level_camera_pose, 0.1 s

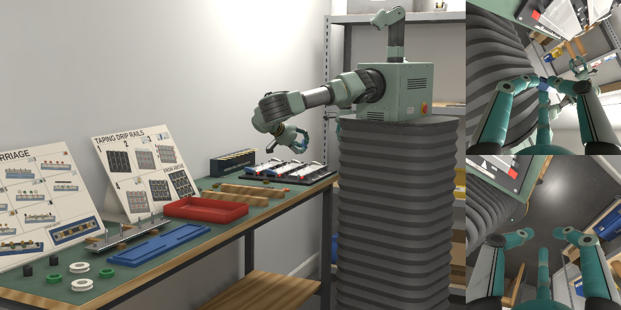R 515 387 2776, 5 100 -4, 47 2 88, 37, tips 0 -27 146, 23 14 147, -23 13 146. L 272 346 2388, 67 48 58, -66 0 75, 16, tips 0 16 146, 14 -8 146, -15 -8 146. Base. Camera 505, 0 16 99, 100 0 0
R629597944505600496547502588037t500500500i500500500m500500500 L568587847567548558434500575016t500500500i500500500m500500500 B500500500

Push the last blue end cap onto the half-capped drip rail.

Rt500501500 L570587849573544553442498581001t500496498i499501500m503504498
